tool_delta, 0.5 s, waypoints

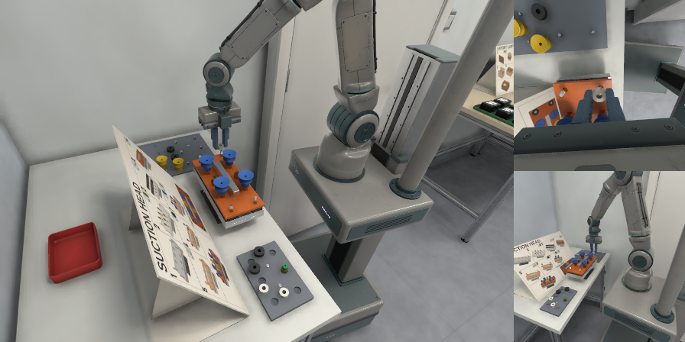R -78 492 728, 0 100 0, 87 0 49, 20. Base. Camera 621, 4 63 78, 100 -7 0

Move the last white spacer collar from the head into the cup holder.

R588436497500500500480 B500500500
